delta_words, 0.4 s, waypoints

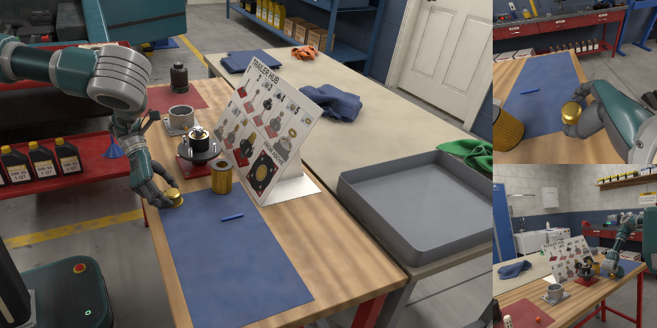R -179 604 724, 66 75 -7, -10 0 -99, 57, tips 15 11 124, 24 83 126, 6 82 125, -10 40 66, -21 39 59. Base. Camera 633, 2 57 82, 100 -4 0

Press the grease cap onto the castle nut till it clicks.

R right 1 down 5 tipaway 0 close 30t501517498i500489499m500489498r500500498l500501499 B500500500
